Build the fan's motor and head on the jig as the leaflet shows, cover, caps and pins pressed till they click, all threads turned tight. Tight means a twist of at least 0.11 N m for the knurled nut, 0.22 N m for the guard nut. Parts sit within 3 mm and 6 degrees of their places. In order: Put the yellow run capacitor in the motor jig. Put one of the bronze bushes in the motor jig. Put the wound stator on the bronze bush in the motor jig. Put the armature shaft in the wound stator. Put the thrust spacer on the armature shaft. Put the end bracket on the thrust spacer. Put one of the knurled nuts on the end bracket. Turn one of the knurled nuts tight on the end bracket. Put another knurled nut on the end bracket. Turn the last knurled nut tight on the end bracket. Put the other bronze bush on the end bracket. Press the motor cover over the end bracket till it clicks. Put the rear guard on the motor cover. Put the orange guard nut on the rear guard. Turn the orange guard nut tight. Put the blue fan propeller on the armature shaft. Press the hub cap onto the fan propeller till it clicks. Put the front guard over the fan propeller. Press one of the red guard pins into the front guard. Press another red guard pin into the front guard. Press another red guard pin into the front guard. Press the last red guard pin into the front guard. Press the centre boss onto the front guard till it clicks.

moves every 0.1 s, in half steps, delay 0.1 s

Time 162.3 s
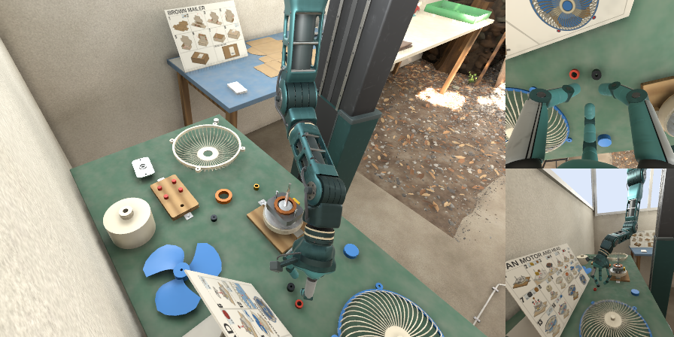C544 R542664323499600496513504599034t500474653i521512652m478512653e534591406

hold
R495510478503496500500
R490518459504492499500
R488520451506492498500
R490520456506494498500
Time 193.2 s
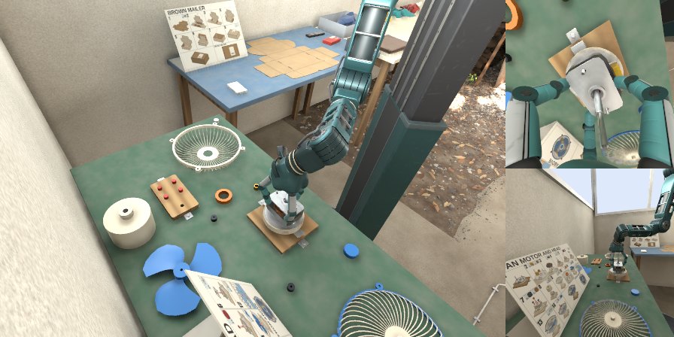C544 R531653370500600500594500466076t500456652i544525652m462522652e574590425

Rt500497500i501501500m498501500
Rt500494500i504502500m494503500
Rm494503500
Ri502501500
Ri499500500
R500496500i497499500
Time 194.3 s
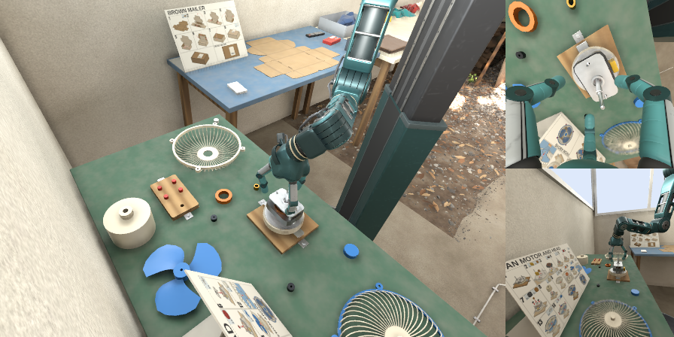C544 R528637370500600500595500467086t500449652i545526652m456525652e572590423

R398454499500484500500
R392514499501482502500
R403564500501484502500
R419596502500486500500
R430602501498488501500
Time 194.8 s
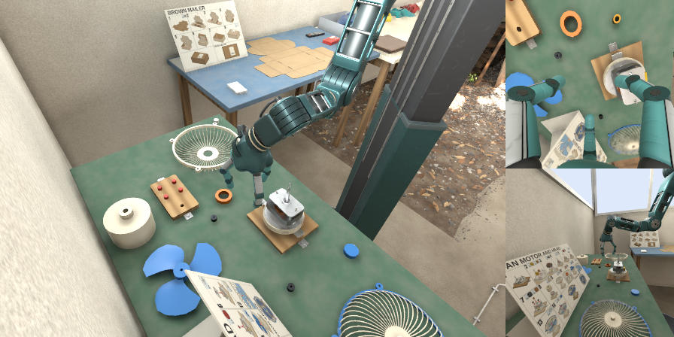C544 R502645370501600501598499482085t500449653i545526652m456525652e562587418

R449586501500492503500
R464562501500494503500
R482534500
hold
hold
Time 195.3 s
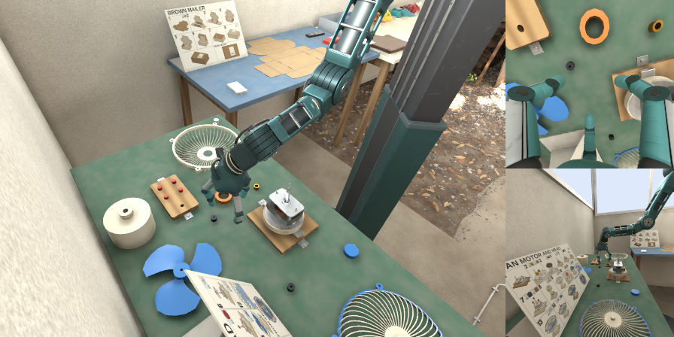C544 R495655370500600501599500486085t500449653i545526652m456525652e556584415

R503500500
hold
hold
R500506500
R500518500e500518500
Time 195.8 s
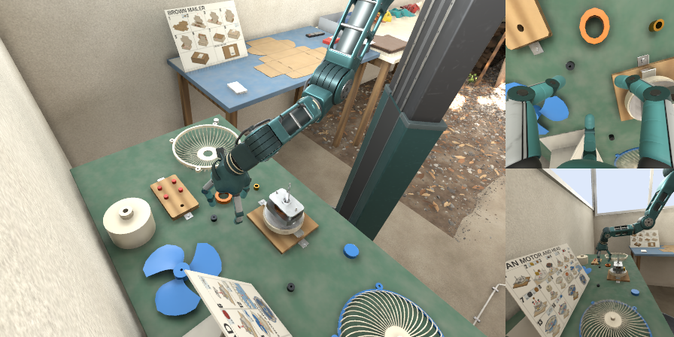C544 R495656370500600501599500486085t500449653i545526652m456525652e556584415

R500534500e500536500
R500544500e501546502
R500542500e500544500
R500532500e501536502
R500516500e501520502
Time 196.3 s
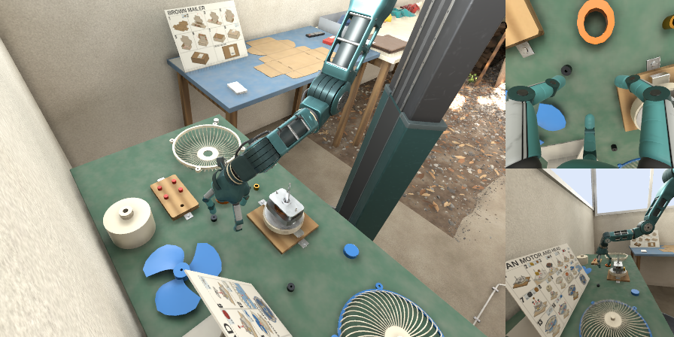C544 R495665370500600501599500486085t500449653i545526652m456525652e556594415

hold
hold
R483502504499498498500t500503500i498499500m503499500
R464506509499494498500t500508500i493496500m507496500
R455508511500492500500t500512499i490494500m510494500
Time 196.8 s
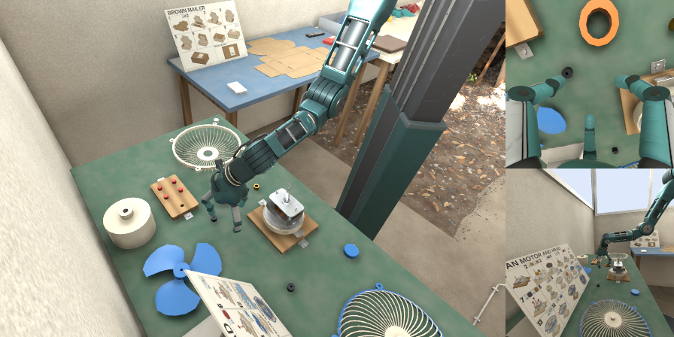C544 R491667371501600500599499488077t500454653i541524652m460523652e554594414

R458510512500494500500t500512499i490494500m510494500
R462510511498494501500t500512500i490494500m510494500
R465508508498494501500t500506500m506497500
R480504507i495497499m504497499
R491500502t500501500i499499500m501500500
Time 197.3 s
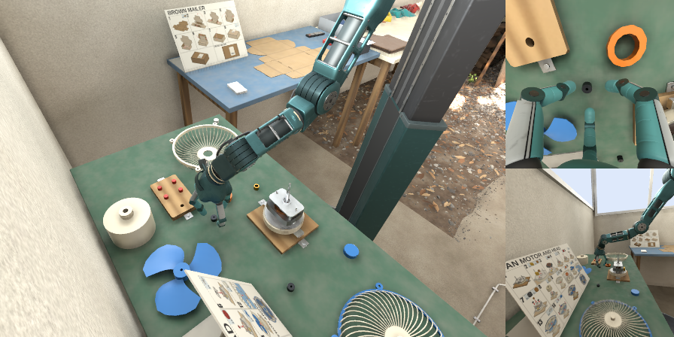C544 R483668373500600500600500493052t500466652i530517652m470517652e548591413

Rt500500501
Rt500503499i496498499m504498499
Rt500502500i499499500m501500500
Ri499499500m501499500
Rt500504499i496498499m504498499
Rt500499500i500500501m499500500
R500502500t500503499i496498499m504498499
R500514500t500503501i498499501m502499501
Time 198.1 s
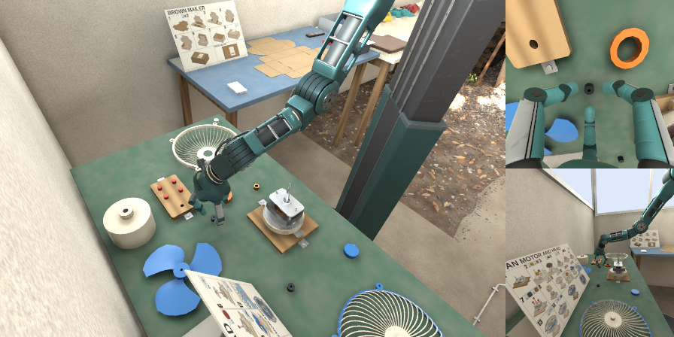C544 R483669373500600500600500493045t500470652i527515652m473515651e548591413

R500524500t500503501i497498501
R500524500t500503501i497498501m502499501
R499516498t500505500i496498500m503498501
R500508500t500505500i495497500
Rt500505500i495497500m504498500
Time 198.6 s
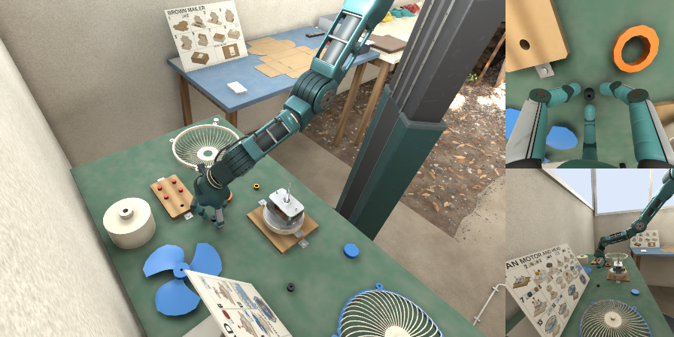C544 R482673373500600500600500493033t500477652i522512653m477513653e546589411

Rt500505500i496497500m505497500
R500500500t500505500i495497500m505497500
Rt500505500i495497500m504497500
Rt500505500i495497500m505497500
Rt500505500i495497500m505497500
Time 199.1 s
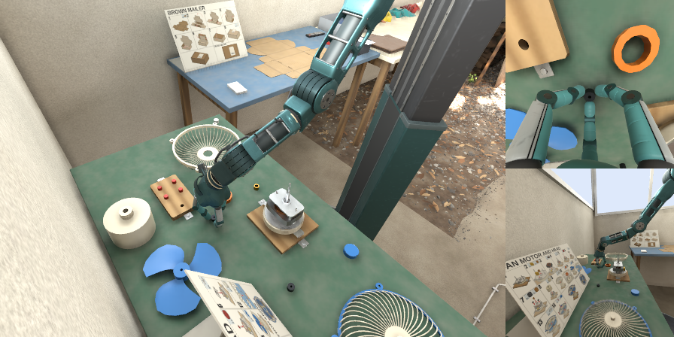C544 R483673373500600500600500493018t500484653i515509653m483510653e546589411

Rt500505500i495497500m505497500
Rt500501499i498499499m502499499
Rt500504497i494496496m506497496
Rt500508496i490494494m510494494
R500498500t500509495i488493493m511493493
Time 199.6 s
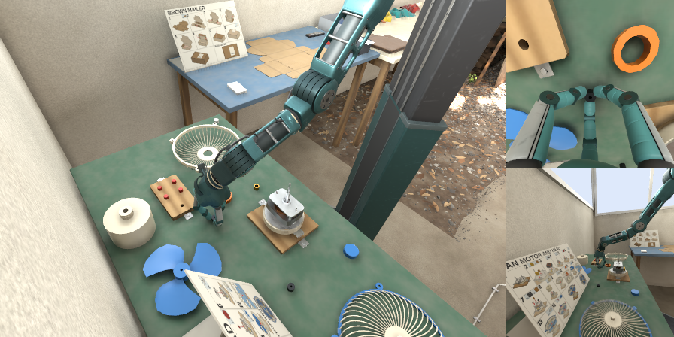C544 R483673373500600500600500493014t500486652i513508653m486508652e546589411

R500488500t500509496m511494495
R504468499500498500500t500508496
R512446498500494500500m510494495
R536428496500484500500
R562416493500472500500
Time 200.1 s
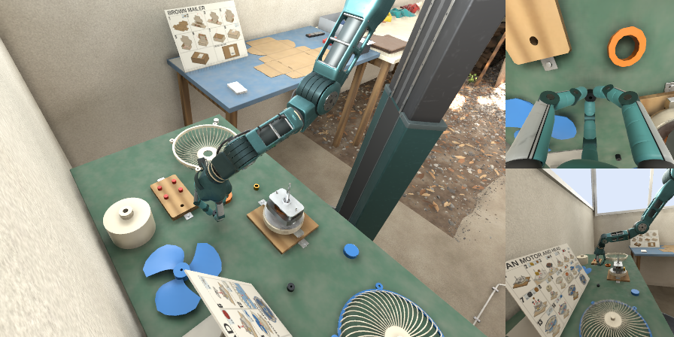C544 R486663373500600500600500498013t500486652i513507652m486508652e552593416

R579410489500464500500
R586408488500460500500
R591410487502460499500
R591412487500458497500
R592416486500458497500
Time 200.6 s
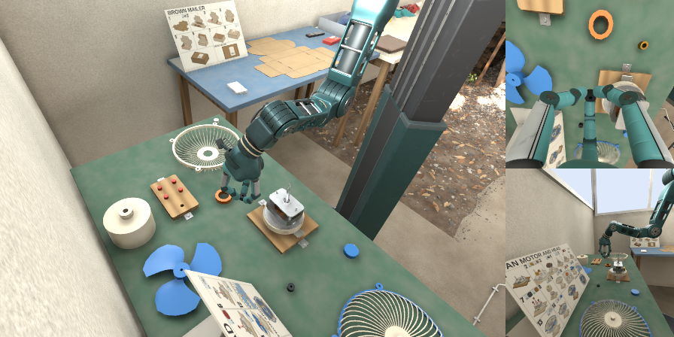C544 R507640370499600500595501531013t500486652i513507652m486508652e566600424

R595418486502456499500
R599424485502454499500
R602436485500452497500
R598470486500456497500
R585510487500462497500
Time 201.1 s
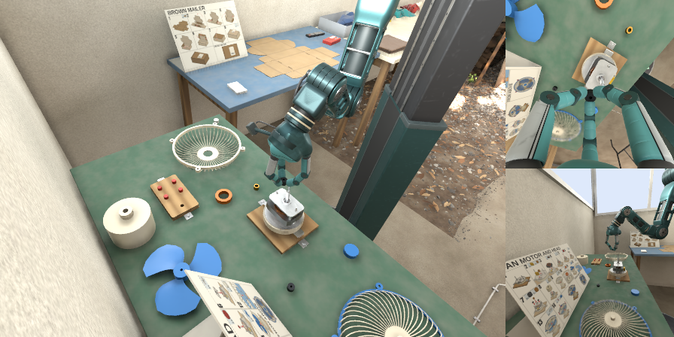C544 R533623367499600500575501566013t500486652i513507652m486508652e573601427

R552556491500476497500
R522588495
R504588499500498500500
R500568500
R500538500
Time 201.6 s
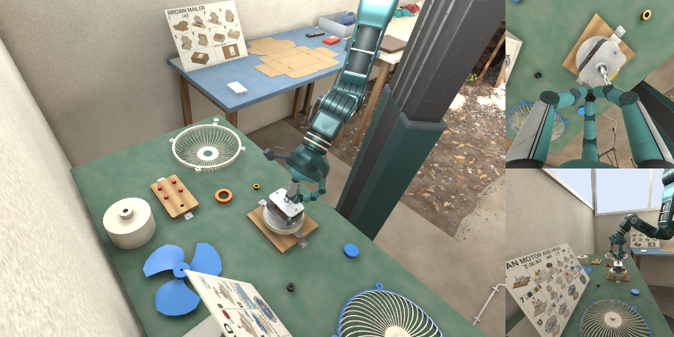C544 R540642365500600500567500574013t500486652i513507652m486508652e578603435

hold
hold
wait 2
R498502501
R497506500
R499508498
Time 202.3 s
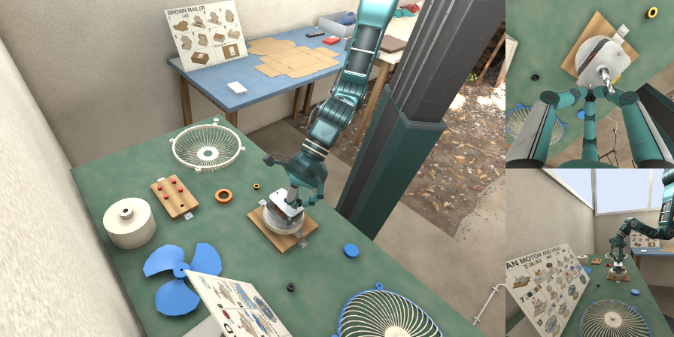C544 R540643366500600500568500574013t500486652i513507652m486508652e578603436

R499510498499500498500
R499510498
R500510500
R500510500
R500510500
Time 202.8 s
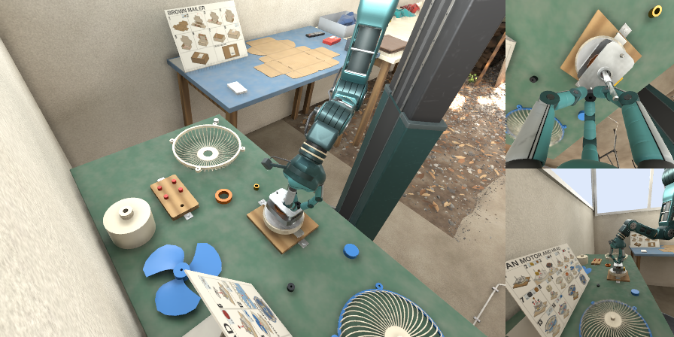C544 R539646365501600500568500574013t500486652i513507652m486508652e579603437

R500510500
R500510500
R500510500
R500510500
R500508500
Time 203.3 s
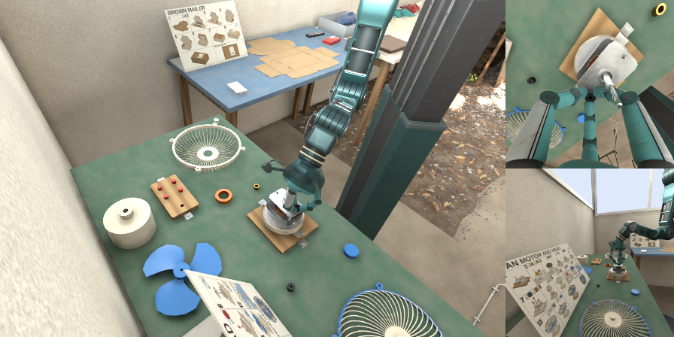C544 R539648365501600500568500574013t500486652i513507652m486508652e579603437

hold
hold
hold
R501502502500548500500
R500502503502594499500
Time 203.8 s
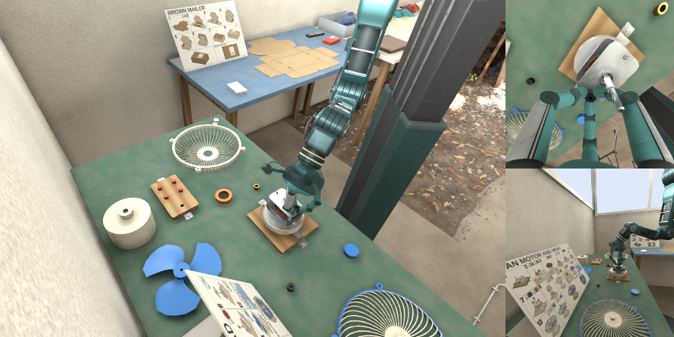C544 R539649365501600500575500566013t500486652i513507652m486508652e579603436

R500502503502620499500
R501502502503624500500
R501500502501626502500
R501500502501622502500
R501500502500582500500
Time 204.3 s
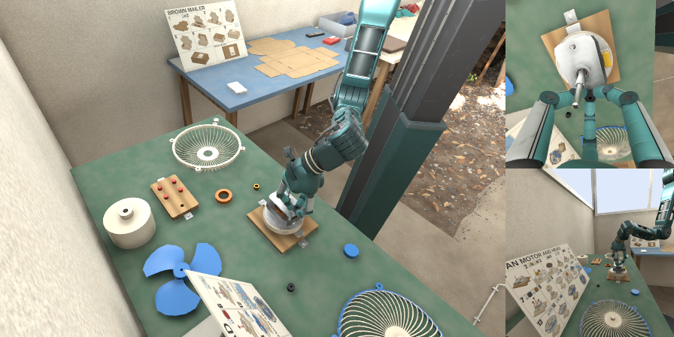C544 R539649366500600499593500464013t500486652i513507652m486508652e575600422

R501500502502534499500
R500500500502506499500
hold
Rt500506497i492495495m509495495
Rt500502499i497498498m504498498
Rt500499500i501500500m499500500
Rt500499500
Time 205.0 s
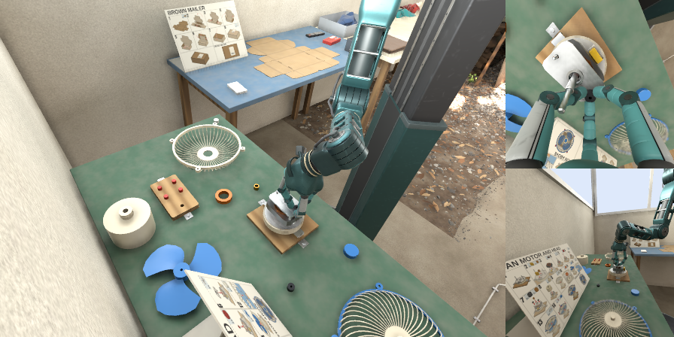C544 R539649366500600500587500450016t500485652i514508652m485509652e574600420

Rt500498500i501501500m498501500
Rt500498500i502501500m498501500
Rt500496500i503502500m497502500
Rt500497500
Rm499500500
hold
R500498500
R502486499
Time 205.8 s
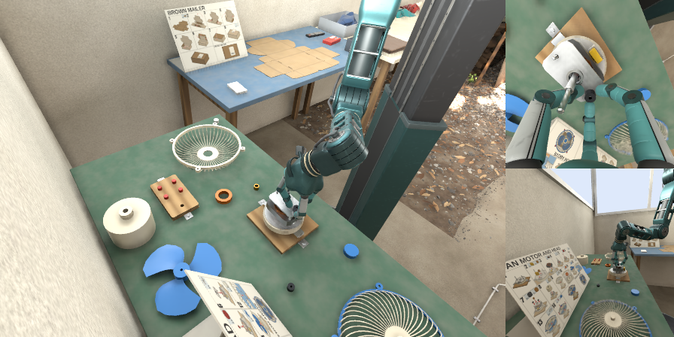C544 R539649366500600500587500450023t500481652i517510652m482510652e574600420

R503472497
R503474497
hold
Rt500499500
Ri501500500
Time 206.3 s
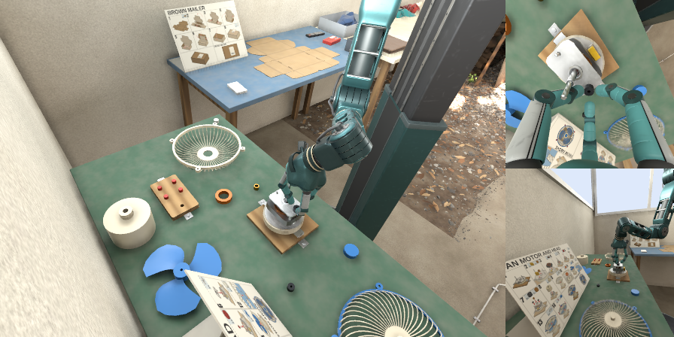C544 R540645365500600500587500450023t500481652i517510652m482510652e574599419

R498500501500494500500t500502500i498499500m502499500
R497500500500456500500t500504500i496498500m504498500
R500502500500408500500t500504500m504498500
R501500502500380500500t500504500i496498500m504497500
R500500503498374501500t500504500i496498500m504497500
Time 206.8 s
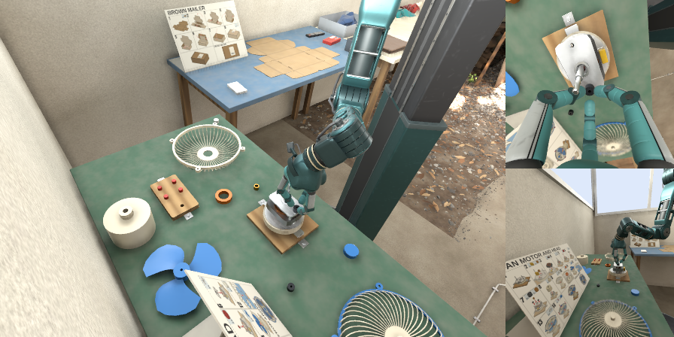C544 R540645365501600501599499513014t500485652i513508652m486508653e576601427

R498500501497374500500t500504500i496498500m504497500
R500500500497380500500t500504500i496497500m505497500
R499498498498420501500t500504500i496497500m505497500
R499500498498466501500t500504500i495497500m505497500
R500508500t500504501i495497500m505497500
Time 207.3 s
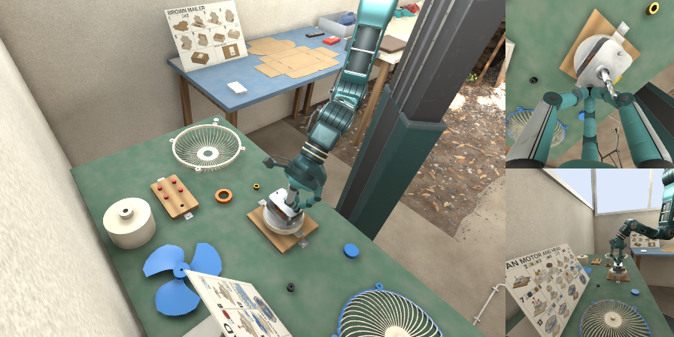C544 R540645365500600500568500574002t500490652i508505653m492504653e579603436

R501516504500506500500t500504500
R502520506500544500500t500502499i497498498m504498498
R504524507502588499500t500505497i493496496m507496496
R502524506503616497500m507496496
R501522504503626497500t500506497i492496496m508495496
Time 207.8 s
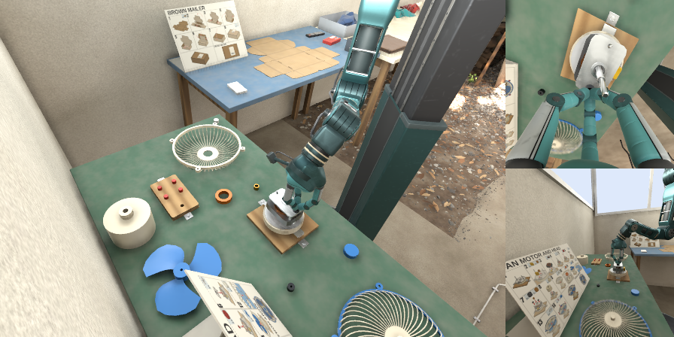C544 R540646365500600498595500532000t500491653i506504652m494504653e578602432

R501516504504628499500t500507497i491495496m510494496
R500510503504622499500
R498502501504550499500
R498494501503454500500i491495495
R500494503500392500500t500508496i489494494m510494494
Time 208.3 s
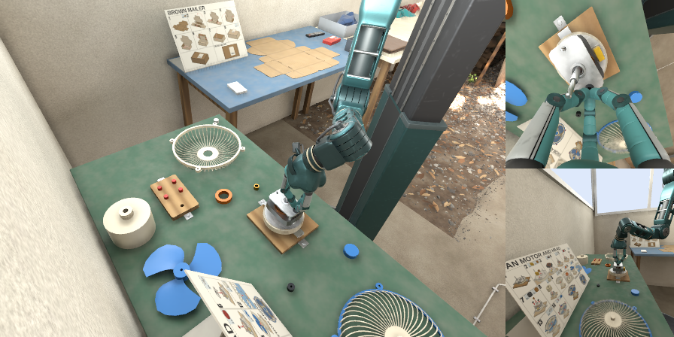C544 R540645365501600500598499478000t500492653i507504653m494503654e576601423

R501494504500376500500t500509496i488493493m512493493
R501502504498376501500t500509495i487493492m513493491
R500512500498380501500t500510495i486492492m514492491
R500518500498448501500t500511494i485491491m515491490
R500520503500540500500
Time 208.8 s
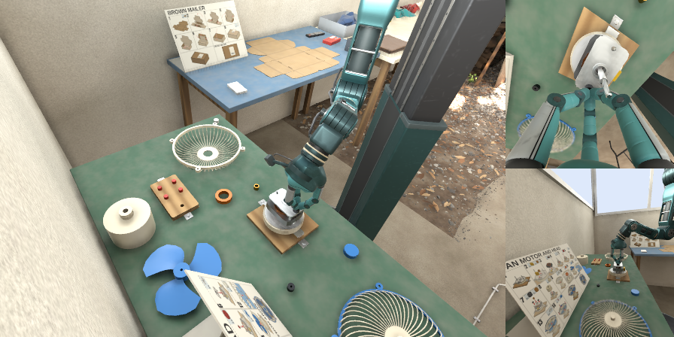C544 R540646366500600500576500565000t500493653i506503653m494503653e579603436

R501524504502602499500t500504498i494497497m506497497
R500524503502624499500t500503498i495497497
R500518503504630499500m505497497
R498512501504630499500t500509495i488493492m513493492
R498502501504568499500t500515492i481489487m519489487
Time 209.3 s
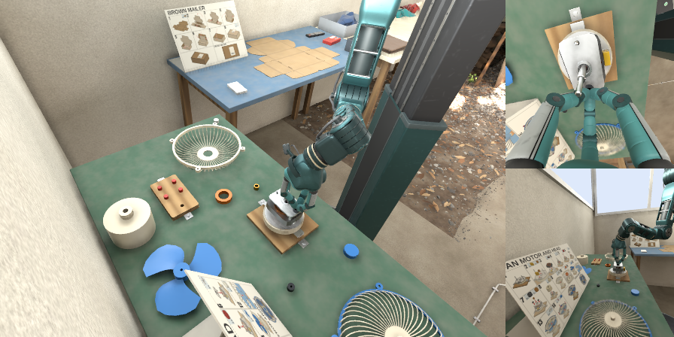C544 R540646365501600498596499471000t500492652i506503652m494503653e575601423

R498494501503472500500t500516491i480488486m521488486
R498492501501402502500
R500492503500378503500
R500500503498374501500
R500510503498378501500m521488485
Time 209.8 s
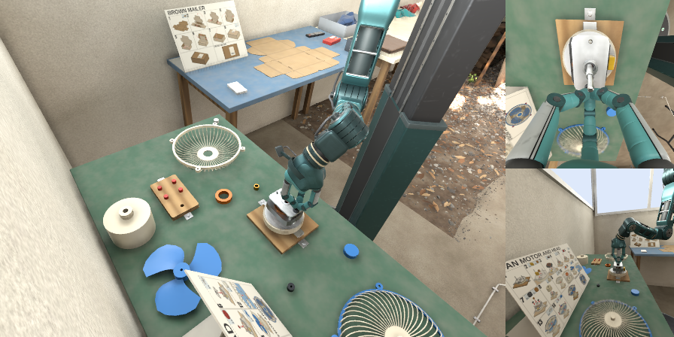C544 R540645366501600500592499539000t500493652i506503652m494503653e578602432

R498518501498432501500
R500520503498522501500
R500522503502592499500t500513493i482490488m518490488
R500522503503622497500t500506497i491495495m510494495
R500520503504628499500t500504498i493496496m507496496
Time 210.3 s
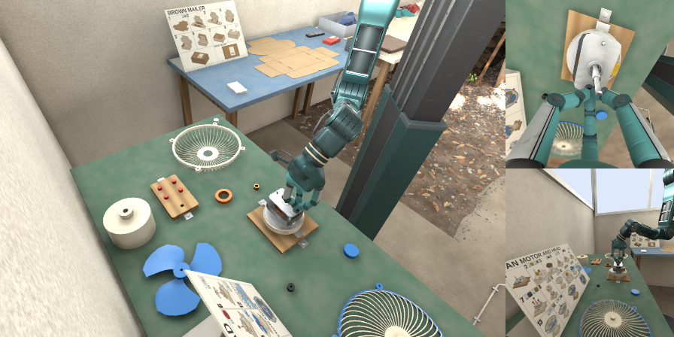C544 R540646366501600498598499520000t500493652i506503652m495503652e577602431

R500516503504630499500t500510494i486492491m514492491
R498514504504608499500t500515491i480488486m520488486
R498514504504562502500
hold
Rt500515492
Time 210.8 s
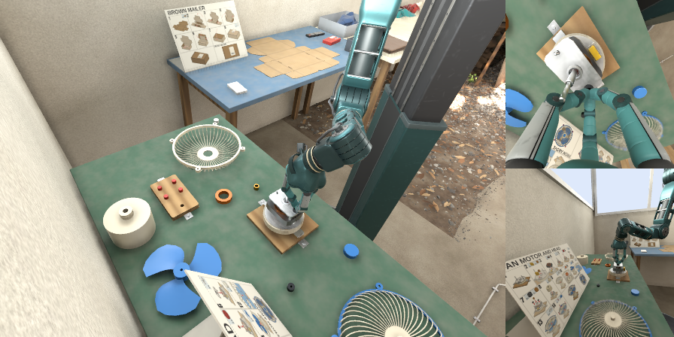C544 R540646365500600499587500451000t500493652i506503652m494503652e574600419

hold
R498508504503480497500
R497498503502432499500
R497492503503394500500
R498492501500376503500m521488486
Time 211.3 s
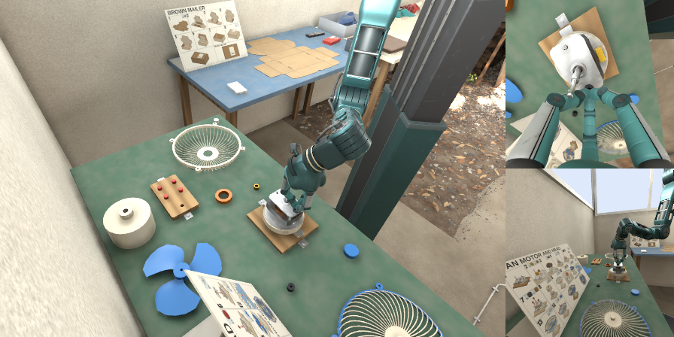C544 R540645365501600500600499491000t500493652i506503652m494503653e576601425

R500498503498374501500
R501510504498378501500
R498516501498416501500
R498518501498504501500
R501524504500582500500
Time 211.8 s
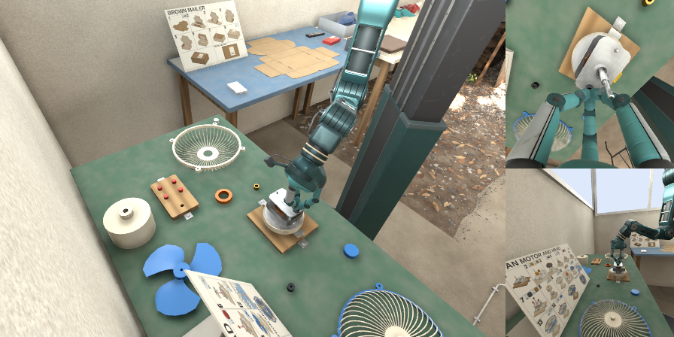C544 R540646366501600499580500560000t500493652i506503652m495503653e579603436

R500524503503618500500t500511494i484491490m516491490
R500520503504628499500t500506497i491495495m509495495
R498514501504630499500t500512494i484491490m516491490
R498506501504600499500t500516491i480488486m521488486
R498498501503510500500
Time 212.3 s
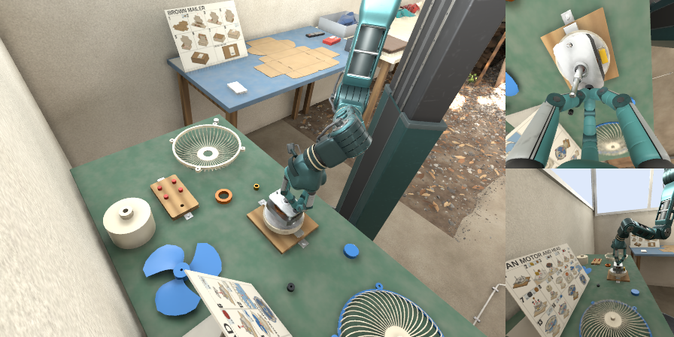C544 R540646365500600499594499465000t500493652i506503652m495503653e575600422

R498494501503426500500
R498492501501384502500
R498496504498376501500m521488485
R500508503498376501500
R498516501498400501500
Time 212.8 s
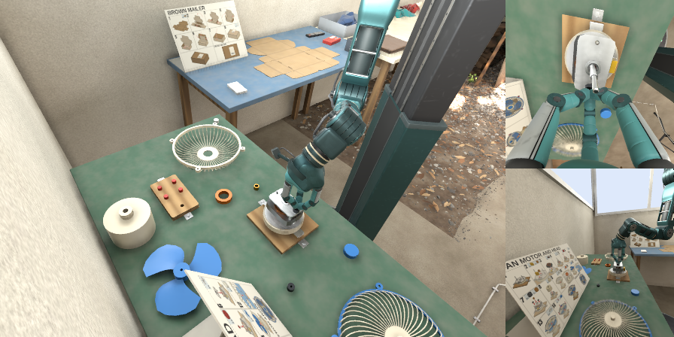C544 R540646366501600501586499550000t500493652i506503652m494503653e578603434

R498518501498484501500
R501522504500570500500t500515491
R501524504502614499500t500509495i487493492m513493492
R500522503504628499500t500502498i495497497m505497497
R500516503504630499500t500508496i489494493m511494493
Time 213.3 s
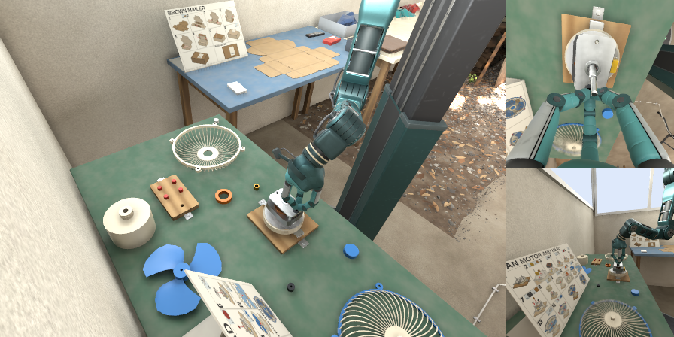C544 R540646365501600498600500506000t500493652i506503652m495503652e577602429

R498508501504614499500t500513493i482490488m518490488
R498500501503530500500t500515492i480489487m520488487
R498492501503438500500m520488486
R500492503501388502500
R498496504500376503500t500515492i480488486m521488486
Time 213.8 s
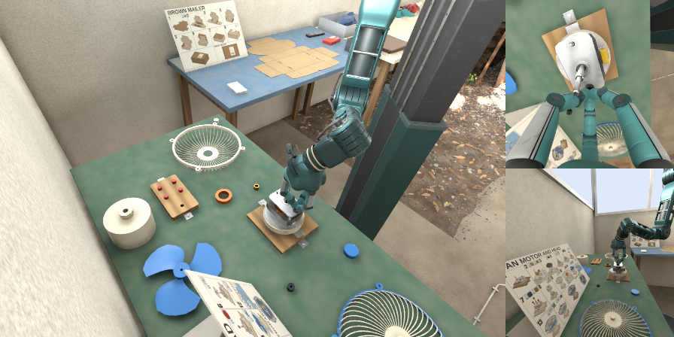C544 R540645365501600500600499504000t500493652i506503652m494503653e577602428

R500506503498376501500
R498514501498390501500
R498518501498466501500m521488485
R501522504500556500500
R501524504502610499500t500514492i481489487m519489487
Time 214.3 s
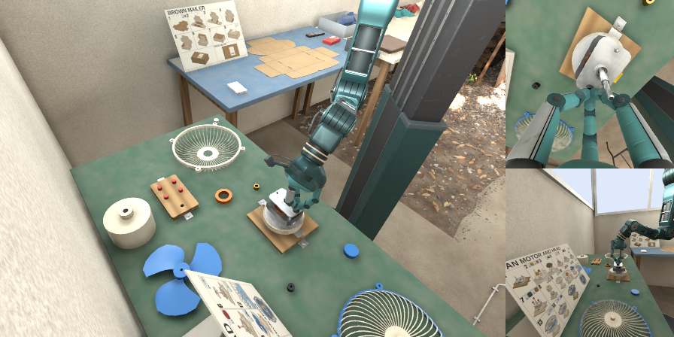C544 R540646366500600499586501551000t500493652i506503652m495503653e578602435

R501522504503626497500t500507496i490494494m510494494
R500516503504630499500t500509495i487493492m513493492
R498510501504624499500t500514492i481489487m519489487
R498502501504548499500t500515491i480488486m520488486
R498494501503454500500
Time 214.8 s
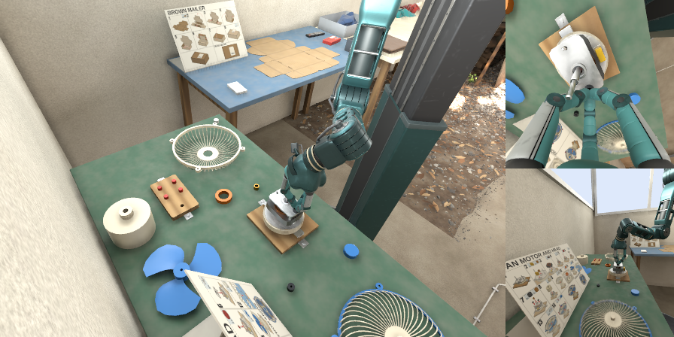C544 R540646365501600499593499464000t500493652i506503652m495503652e575600422

R498492501501394502500
R500494503500378503500t500515492
R500504503498376501500
R500512503498382501500
R498516501498448501500
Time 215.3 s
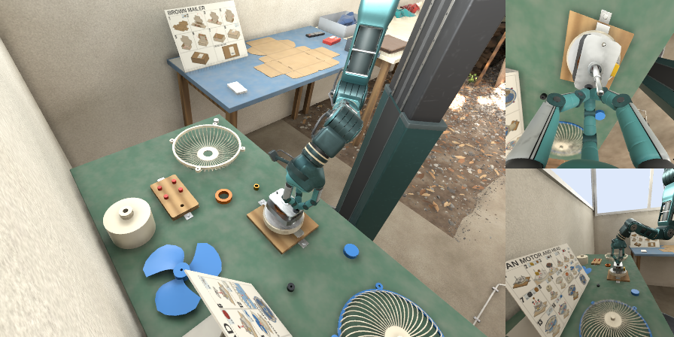C544 R540646366500600500576500565000t500493652i506503652m494503653e578603436

R500520503500538500500m521488486
R501522504502602499500t500512493i484491489m517490489
R500522503504624499500t500515491i480488486m521488486
R500520503504628499500
R500516503504630499500
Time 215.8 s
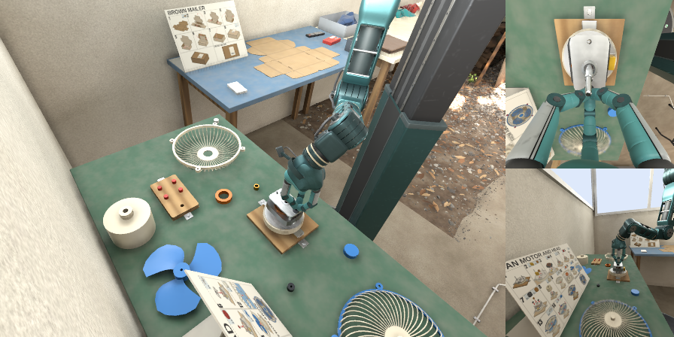C544 R540646365500600498598499482000t500493652i506503652m495503652e576601427

R500514503504600499500
R498514504504550499500
R498514504503516500500
hold
hold
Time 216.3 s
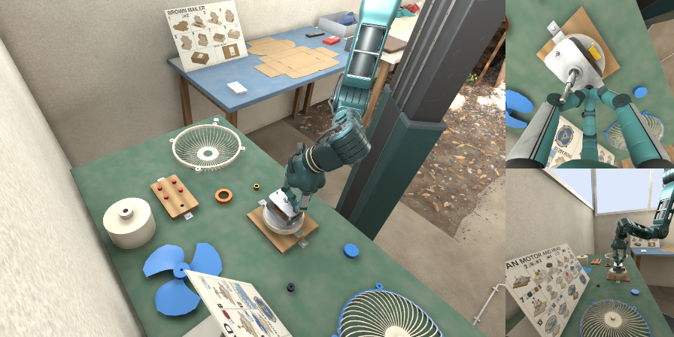C544 R540646365500600498587499451000t500493652i506503652m495503652e574600419

R498512504503494500500
R500504503503452500500
R498494501503406500500
R498492501501380502500
R498494501500376503500
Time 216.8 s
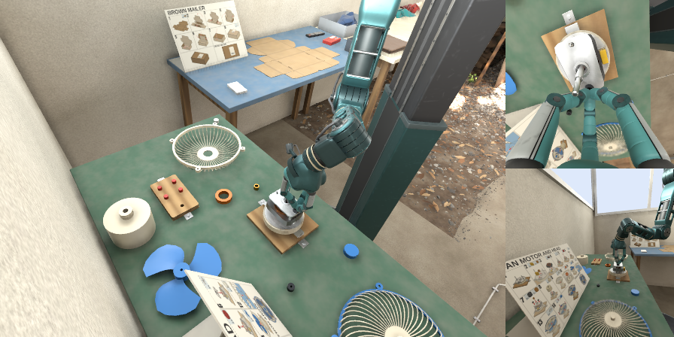C544 R540645365501600500600499504000t500493652i506503652m494503653e576602427

R500506503498376501500m521488485
R500514503498388501500
R500518503498466501500
R501522504500556500500
R501522504502610499500t500511495i485491491m515491491
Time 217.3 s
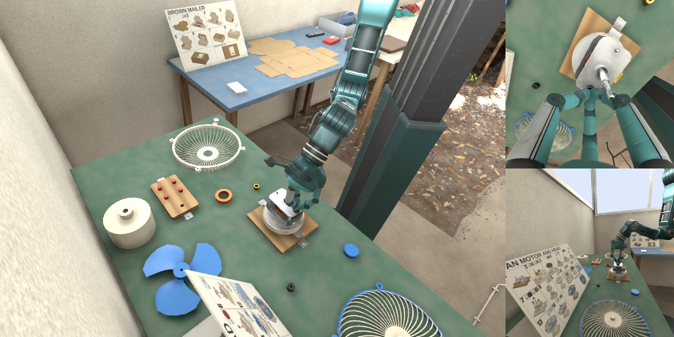C544 R540646366500600498591500543000t500493652i506503652m495503652e578602435

R501522504504626499500t500504498i494496497m506496497
R500516503504630499500
R498510501504624499500t500510495i486492492m514492492
R498502501503550500500t500516491i480488486m520488486
R498494501503454500500
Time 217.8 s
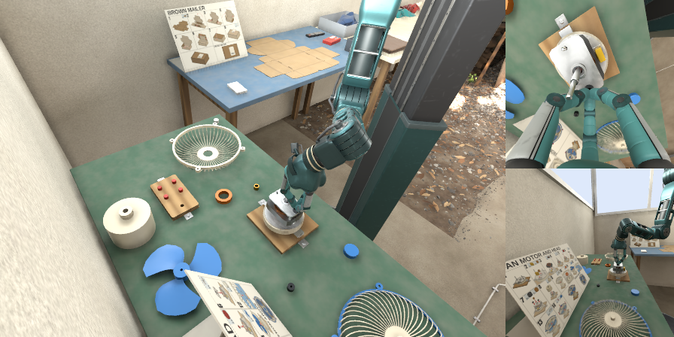C544 R540646365500600499593499464000t500493652i506503653m494503653e575600422

R498492501501394502500m521488485
R500494503501376502500
R500504503498376501500
R500512503498380501500
R498518501498448501500
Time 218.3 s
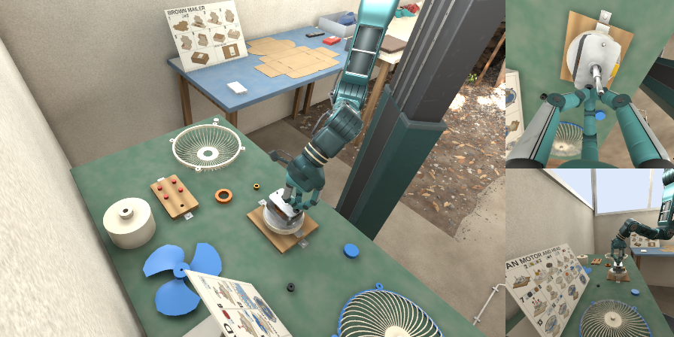C544 R540646366501600500580499560000t500493652i506503653m495503653e578603435

R500520503500540500500
R501522504502602499500t500512493i484491489m517490489
R500522503502624499500t500505497i492496495m508495495
R500518503504628499500t500511494i485492491m515491490
R498510501504630499500t500515491i480489486m520488486
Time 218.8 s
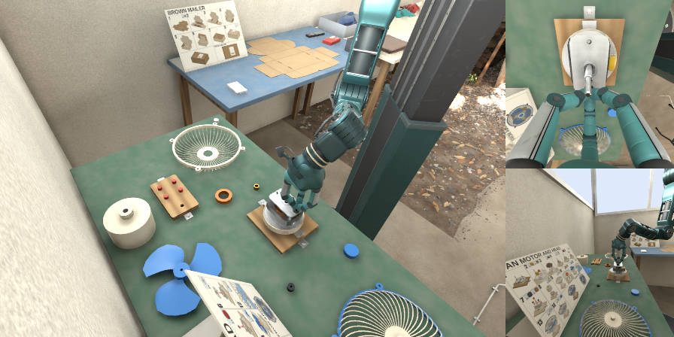C544 R540646366501600498600499493000t500493652i506503652m494503652e576601427

R497502500504568499500
R497494500503472500500
R498492501501402502500i480488486
R498492504500378503500t500515492m521488486
R500500503498376501500
